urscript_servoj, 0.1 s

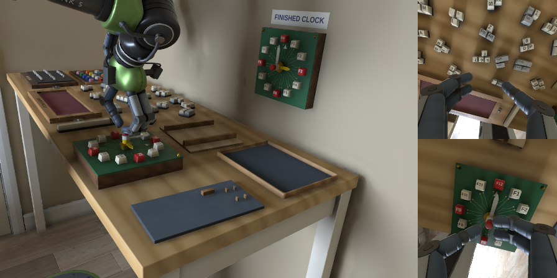R joints 3 -29 104 41 -93 65, 224 -146 891, -2 7 -100, 31 -95 -8, 16, tips 0 -17 129, 12 16 130, -12 16 131. L joints 22 -13 104 40 -95 86, 377 261 955, 0 -1 -100, 26 -97 1, 50, tips 0 34 145, 12 -34 146, -12 -33 147. Torso joints 838. Base. Camera -10 -746 1129, 56 74 -37, 81 -58 6
servoj([0.0535, -0.5119, 1.8192, 0.7146, -1.6235, 1.1258]) # right
rq_move(223) # right
set_thumb([0.000, -0.017, 0.129]) # right
set_index([0.012, 0.016, 0.130]) # right
set_middle([-0.012, 0.016, 0.131]) # right
servoj([0.3786, -0.2213, 1.8215, 0.7034, -1.6653, 1.5012]) # left
rq_move(153) # left
set_thumb([0.000, 0.034, 0.145]) # left
set_index([0.012, -0.034, 0.146]) # left
set_middle([-0.012, -0.033, 0.147]) # left
set_torso([0.838])
set_base([0.000, 0.000, 0.0000])

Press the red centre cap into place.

servoj([0.0545, -0.5190, 1.8459, 0.6862, -1.6264, 1.1369]) # right
rq_move(222) # right
set_thumb([0.000, -0.018, 0.129]) # right
set_middle([-0.012, 0.016, 0.130]) # right
rq_move(154) # left
set_middle([-0.012, -0.034, 0.147]) # left
